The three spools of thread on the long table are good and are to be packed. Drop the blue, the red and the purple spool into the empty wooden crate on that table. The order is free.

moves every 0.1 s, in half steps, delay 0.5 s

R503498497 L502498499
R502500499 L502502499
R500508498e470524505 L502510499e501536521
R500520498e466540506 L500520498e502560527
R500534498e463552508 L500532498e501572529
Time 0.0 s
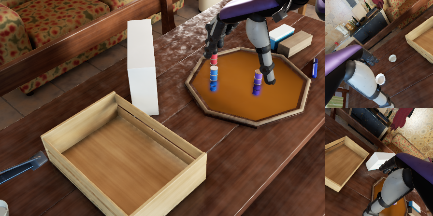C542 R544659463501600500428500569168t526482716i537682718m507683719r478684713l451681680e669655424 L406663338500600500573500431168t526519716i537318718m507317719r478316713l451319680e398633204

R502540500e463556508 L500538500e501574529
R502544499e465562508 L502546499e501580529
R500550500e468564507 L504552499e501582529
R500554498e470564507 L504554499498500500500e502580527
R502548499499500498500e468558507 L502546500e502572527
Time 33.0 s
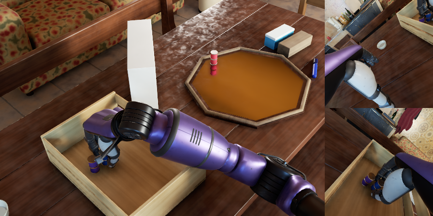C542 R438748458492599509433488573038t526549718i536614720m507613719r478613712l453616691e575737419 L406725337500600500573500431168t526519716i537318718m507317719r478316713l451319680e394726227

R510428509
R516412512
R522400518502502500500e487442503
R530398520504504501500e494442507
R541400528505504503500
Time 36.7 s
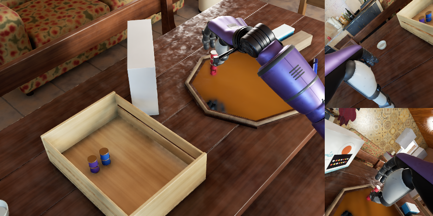C542 R540721570486590541470457585056t527541718i536623720m507624719r478624713l452628691e639728435 L406725337500600500573500431168t526519716i537318718m507317719r478316713l451319680e394726227

R503506503
hold
hold
hold
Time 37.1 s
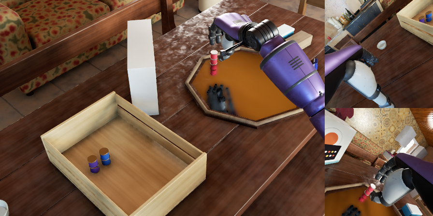C542 R547729587485590541471457585056t527541718i536623720m507624719r478624713l452628691e634724436 L406725338500600500573500431168t526519716i537318718m507317719r478316713l451319680e394726227

hold
R495492511
R490488526m500499500r500499500
R484490539
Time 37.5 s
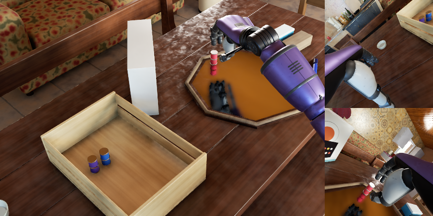C542 R549731590485588544472453584056t527541718i536623720m507624719r478624713l452628691e636727435 L406725337500600500573500431168t526519716i537318718m507317719r478316713l451319680e394726227

R481490547
R484508539504502501500
R489542520
R498564508
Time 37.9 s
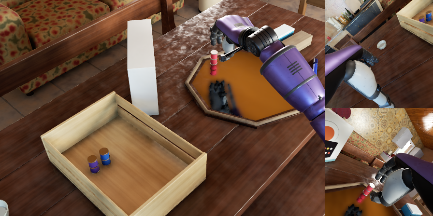C542 R548731591485588545472453584056t527541718i536623720m507624719r478624713l452628691e634727436 L406725337500600500573500431168t526519716i537318718m507317719r478316713l451319680e394726227

R503566503
R502550499t500507500i500493500m500495500r500496500l500496500
R501530494
R501520494t500506500i500493500m500495500r500496500l500495500
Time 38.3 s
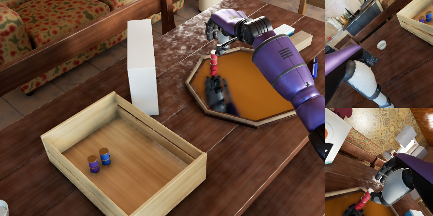C542 R544731600485590541470457585056t527541718i536623720m507623719r478623713l452628691e618713436 L406725337500600500573500431168t526519716i537318718m507317719r478316713l451319680e394726227

R503512497t499505500i500493500m500495500r500496500l500495500
Rt499505500i500493500m500495500r500496500l500495500
Rt500506500i500493500m500495500r500496500l500494500
Rt500506500i500493500m500495500r500496500l500494500
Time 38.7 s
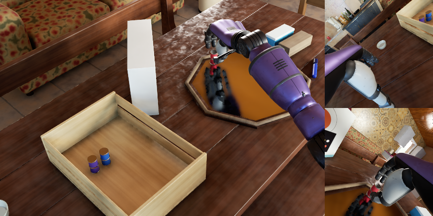C542 R544744602486588544472453584053t527542718i536621720m507621719r478622713l452627691e620723436 L406726338500600499573500431168t526519716i537318718m507317719r478316713l451319680e394726227

Rt500501499i500497499m500495500r500496500l500494500
Rm500495500r500496500l500494500
Rm500495500r500496500l500494500
Rm500495500r500496500l500494500
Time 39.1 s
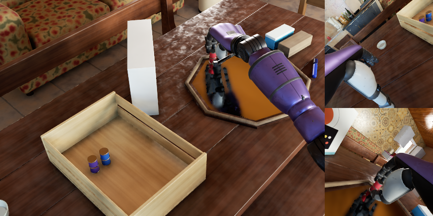C542 R544747602486588544472453584036t526551718i536611720m507614719r479616713l452620692e621724435 L406726338500600500573500431168t526519716i537318718m507317719r478316713l451319680e394726227

Rm500495500r500496500l500494500
Rm500495500r500496500l500494500
Rm500495500r500496500l500494499
Rm500494500r500496500l500494499
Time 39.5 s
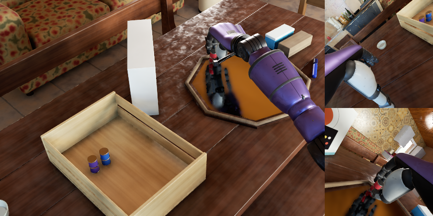C542 R544746602486588544472453584028t526553718i537607719m507608719r479611712l452612692e620724435 L406725337500600500573500431168t526519716i537318718m507317719r478316713l451319680e394726227

Rt500503500m500500499r500494500l501500500
Rt501507499i500498500m500500499l500502500
Ri500497499
R501494494t500506499i500496499
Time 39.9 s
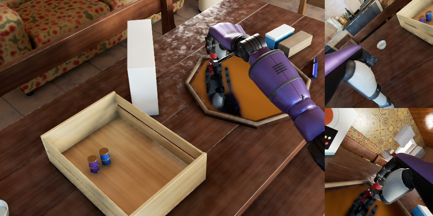C542 R544746602486588544472453584025t526552717i537606719m507601720r479606713l452604692e620724435 L406725337500600500573500431168t526519716i537318718m507317719r478316713l451319680e394726227

R501486494t500507498m500498499
R503472497i500496499
R503458497t501508498i500495499
R503448495i500494498
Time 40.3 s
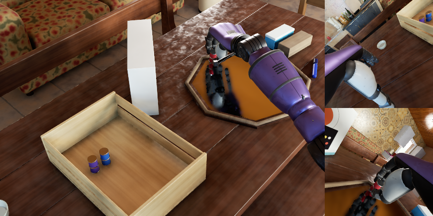C542 R544746602486588544472453584023t526554717i537607719m507599719r479599713l452601691e620724435 L406725337500600500573500431168t526519716i537318718m507317719r478316713l451319680e394726227

R504440493t501509498m500498499
R503444495t501510497i499494498
R503454495t501512497i499492498m500496499r500498500l500499500
R501470494
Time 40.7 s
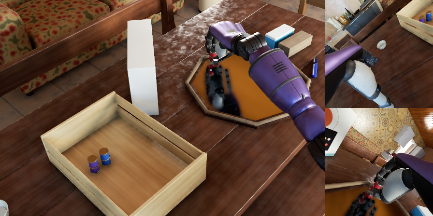C542 R544744602485588545472453584021t526555717i537606719m507599719r479599712l452602691e620723436 L406725338500600500573500431168t526519716i537318718m507317719r478316713l451319680e394726227

hold
hold
hold
hold
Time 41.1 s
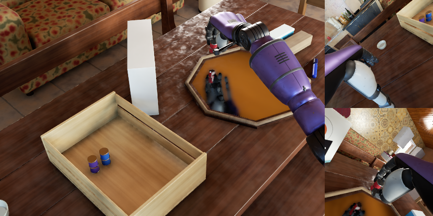C542 R544733602485588544472453584020t526556717i537606719m507598719r479599713l452602691e618716436 L406725337500600500573500431168t526519716i537318718m507317719r478316713l451319680e394726227

hold
R503496495
R503496497
hold
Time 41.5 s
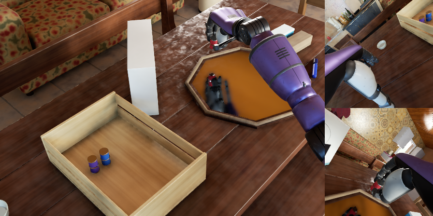C542 R543729602486589544472454584019t526556717i537606719m507597719r479597712l452601691e617714436 L406725337500600500573500431168t526519716i537318718m507317719r478316713l451319680e394726227

hold
hold
hold
R498484481e484488498
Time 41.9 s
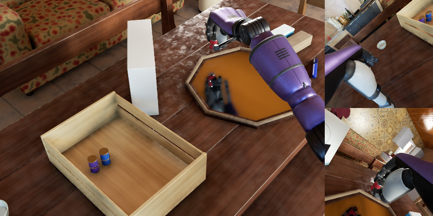C542 R544729602486588544472453584019t526556717i537606719m507597719r479597712l452601691e617714436 L406725337500600500573500431168t526519716i537318718m507317719r478316713l451319680e394726227

R494468466
R493460445
R490468430
R487478417
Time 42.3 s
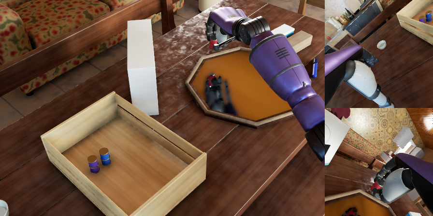C542 R544729602486588544472453584019t526556717i537606719m507597719r479597712l452601691e617714436 L406725337500600500573500431168t526519716i537318718m507317719r478316713l451319680e394726227

R485482406492494498500
R483480399490492498500
R485482400488490497500e510504500
R485486400487490495500
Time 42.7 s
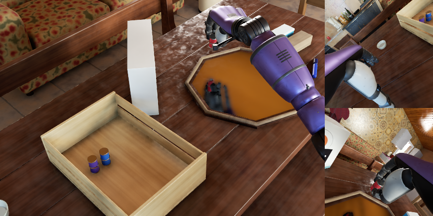C542 R542723596486587546473452583019t526556717i537606719m507597719r479597712l452601691e624718436 L406725337500600500573500431168t526519716i537318718m507317719r478316713l451319680e394726227

R485488400485490494500
R481488399484488496500t500512497i499491498m501498500l500499500
R479486400487488495500
R474488401487490495500e481494504
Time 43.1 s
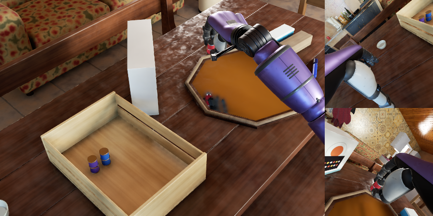C542 R538718576484586548473449582019t526556717i537606719m507597719r479597712l452601691e637729435 L406725337500600499573499431168t526519716i537318718m507317719r478316713l451319680e394726227

R466486401487490495500
R457486403487488495500
R452484408489488495500
R445484413491488494500
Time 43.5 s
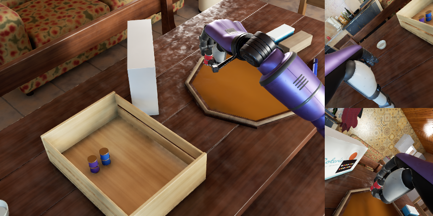C542 R533716553482588545467452581019t526556717i537606719m507597719r479597712l452600691e645732434 L406725337500600499573499431168t526519716i537318718m507317719r478316713l451319680e394726227

R438484415491488494500e433490505
R431486420491488496500e427488505
R426482423493488496500
R421486428493488496500
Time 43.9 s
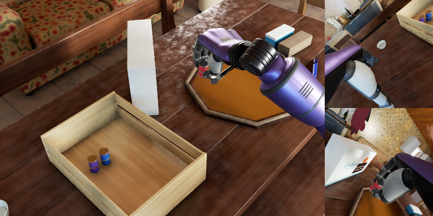C542 R525714532481590540461455581019t526556717i536605720m507598720r479597712l452600691e646732434 L406725337500600499573500431168t526519716i537318718m507317719r478316713l451319680e394726227

R415484434495488497500
R414484440494488499500
R410484446496490499500
R407488449496490499500e412486489
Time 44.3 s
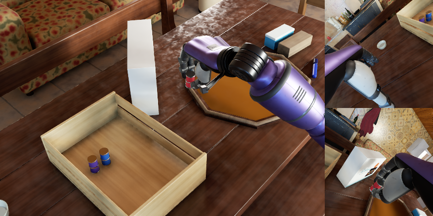C542 R512711514481591536454460579019t526556717i536605720m507598720r479597712l452600691e637730435 L406725337500600500573500431168t526519716i537318718m507317719r478316713l451319680e394726227

R405494451498490500500
R407500451500492502500
R409510451500492502500
R413526452500492502500
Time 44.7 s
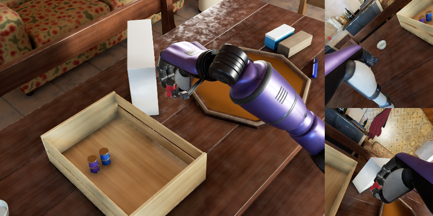C542 R494709500481593530446464577019t526556717i536605720m507598720r479597712l452600691e621728435 L406725337500600500573500431168t526519716i537318718m507317719r478316713l451319680e394726227

R417540453501492504500
R424556455501494504500e456534479
R435570462501496504500
R448582467501496502500
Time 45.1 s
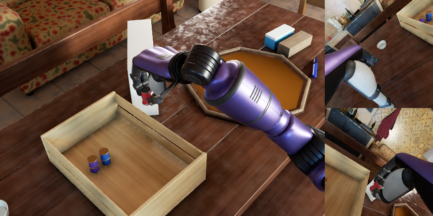C542 R473708489481595525441469574019t526556717i536605720m507598720r479597712l452600691e603723433 L406725337500600500573500431168t526519716i537318718m507317719r478316713l451319680e394726227

R458592469
R473590477
R484582482t502512497i500491497m500498499
R492562490
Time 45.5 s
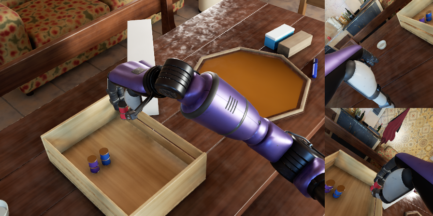C542 R454716480481596523437470571019t526556717i536605720m507598720r479597712l452600691e590726429 L406725337500600500573500431168t526519716i537318718m507317719r478316713l451319680e394726227

R496546493t502511497i500492497e500530490
R499524496t500505499i499497499m500499500e498514493
R501508496t499500500i499501500m500501500
Rt500498500i500502500m500502500r500502500l500502500
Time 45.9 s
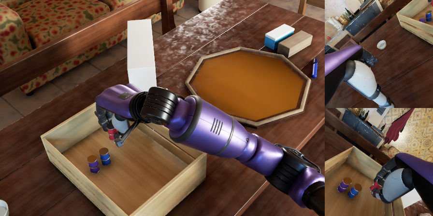C542 R444735474481595523435470570019t526556717i536605720m507598720r479597712l452600691e587736425 L406726337500600500573500431168t526519716i537318718m507317719r478316713l451319680e394726227

Rt500497500i500503500m500503500r500504500l500504500
Rt500496500i500504500m500504500r500505500l500505500
Rt500494500i500507500m500513500r500513500l500512500
Rt500497500i500505500m500513500r500514500l500513500
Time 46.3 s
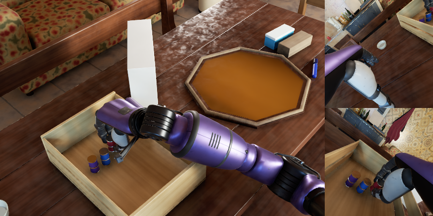C542 R443746472479595523436469570020t526555717i537605719m507598720r479597712l452600691e589742424 L406725337500600500573500431168t526519716i537318718m507317719r478316713l451319680e394726227

Rt501500500i500502500l500511500
hold
hold
Rt500501500
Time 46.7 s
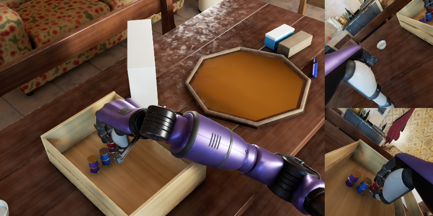C542 R443746472479595523436469570027t526552717i537609720m507601720r479600712l452604691e589742424 L406725337500600500573500431168t526519716i537318718m507317719r478316713l451319680e394726227

hold
hold
R502478499t500494500i500506500m500506500r500506500l500506500
R502456499t500490500i500510500m500509500r500510500l500510500
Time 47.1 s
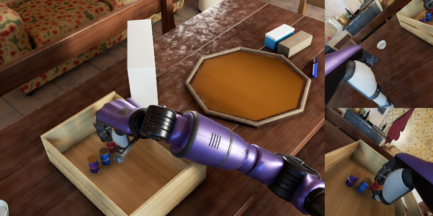C542 R443746472479595523436469570038t526549717i537614720m507614720r479614712l452618691e589742424 L406725337500600500573500431168t526519716i537318718m507317719r478316713l451319680e394726227

R500428498i500508500
R501412496
R503400495e465444500
R508394494e469440501
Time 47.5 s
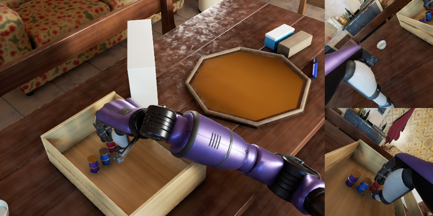C542 R443746472479595523436469570037t526550717i537614720m507614720r479614712l452618691e589742424 L406725337500600500573500431168t526519716i537318718m507317719r478316713l451319680e394726227

R513396489e474446498
R519406482e478456497
R519430480e484470496
R514456483
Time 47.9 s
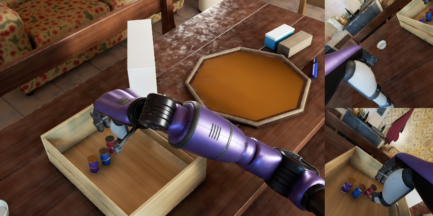C542 R443733472479595522436469570056t526541717i537623720m507623720r479624713l452628691e586736425 L406725337500600500573500431168t526519716i537318718m507317719r478316713l451319680e394726227

R506480491500500500500
hold
hold
hold
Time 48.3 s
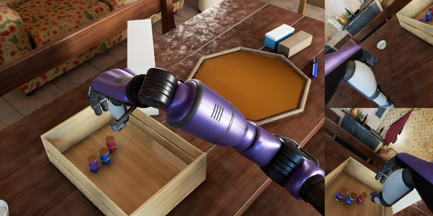C542 R445711470479595522436469570056t526541717i537623720m507623720r479624713l452628691e582723426 L406725337500600500573500431168t526519716i537318718m507317719r478316713l451319680e394726227

hold
hold
hold
hold
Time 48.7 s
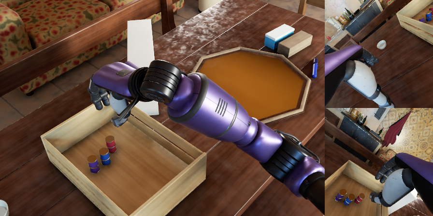C542 R447706468479595523436469570056t526541717i537623720m507623720r479624713l452628691e581720426 L406726337500600500573500431168t526519716i537318718m507317719r478316713l451319680e394726227

R503498497
hold
hold
hold
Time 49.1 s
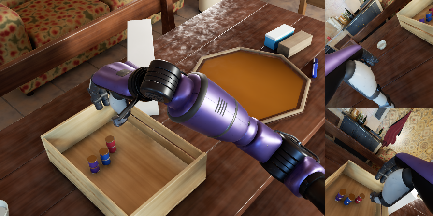C542 R447706468479595523436469570056t526541717i537623720m507623720r479624713l452628691e581720426 L406725337500600500573500431168t526519716i537318718m507317719r478316713l451319680e394726227

hold
hold
hold
hold
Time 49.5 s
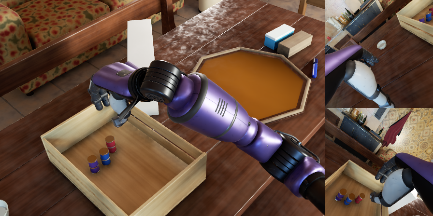C542 R447706467479595523436469570056t526541717i537623720m507623720r479624713l452628691e581720426 L406725337500600500573500431168t526519716i537318718m507317719r478316713l451319680e394726227

hold
hold
hold
hold
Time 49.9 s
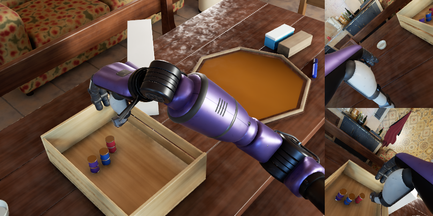C542 R447706468479595523436469570056t526541717i537623720m507623720r479624713l452628691e581720426 L406725337500600500573500431168t526519716i537318718m507317719r478316713l451319680e394726227

hold
hold
hold
hold
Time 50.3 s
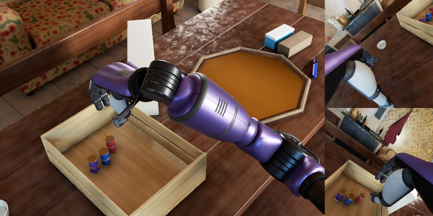C542 R447706468479595523436469570056t526541717i537623720m507623720r479624713l452628691e581720426 L406725337500600500573500431168t526519716i537318718m507317719r478316713l451319680e394726227

hold
hold
hold
hold
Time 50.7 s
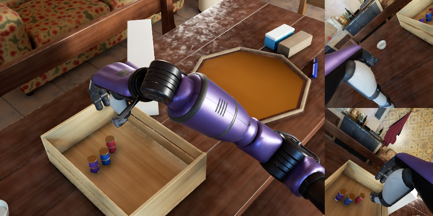C542 R447706468479595523436469570056t526541717i537623720m507623720r479624713l452628691e581720426 L406725337500600500573500431168t526519716i537318718m507317719r478316713l451319680e394726227

done
